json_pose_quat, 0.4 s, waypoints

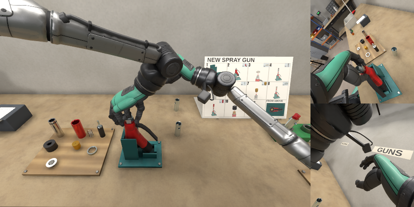R 648 3 1012, 42 76 -49, 25 43 87, 45, tips 15 17 124, 23 77 125, 6 77 125, -10 40 66, -22 39 59. L 509 80 916, 0 0 -100, -1 -100 0, 25, tips 15 -26 124, 24 -65 125, 6 -67 125, -10 -42 56, -22 -42 51. Base. Head 0 22. Camera 202 0 1208, 81 0 -59, 0 -100 0
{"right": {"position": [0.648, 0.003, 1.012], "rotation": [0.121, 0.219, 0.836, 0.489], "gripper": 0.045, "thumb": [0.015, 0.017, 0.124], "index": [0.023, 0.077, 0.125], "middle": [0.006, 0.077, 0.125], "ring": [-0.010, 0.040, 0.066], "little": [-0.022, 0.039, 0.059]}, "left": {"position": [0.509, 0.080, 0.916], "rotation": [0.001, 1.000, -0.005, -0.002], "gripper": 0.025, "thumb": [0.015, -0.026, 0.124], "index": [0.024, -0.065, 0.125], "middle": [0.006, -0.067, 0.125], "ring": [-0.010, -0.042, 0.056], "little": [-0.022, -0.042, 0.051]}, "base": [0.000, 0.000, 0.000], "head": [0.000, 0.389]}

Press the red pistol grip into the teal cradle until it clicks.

{"right": {"position": [0.647, 0.003, 1.011], "middle": [0.006, 0.076, 0.125], "little": [-0.021, 0.039, 0.060]}, "left": {"position": [0.509, 0.080, 0.900], "rotation": [0.003, 1.000, -0.007, -0.002], "gripper": 0.011, "thumb": [0.019, -0.065, 0.107], "index": [0.021, -0.048, 0.119], "middle": [0.005, -0.047, 0.117], "ring": [-0.010, -0.041, 0.057], "little": [-0.021, -0.042, 0.051]}}
